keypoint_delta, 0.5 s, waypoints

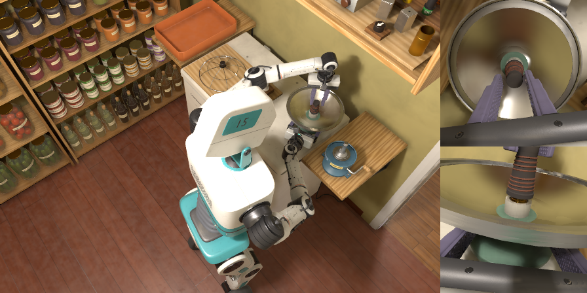R 406 1553 1113, 50 21 84, 86 -1 -51, 110. L 415 1433 1125, 0 100 0, -99 0 11, 40. Base. Camera 1582, -2 85 53, 100 2 0

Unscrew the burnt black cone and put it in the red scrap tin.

R501506499503504497495507501 L499501501541499499460499500 B500500500
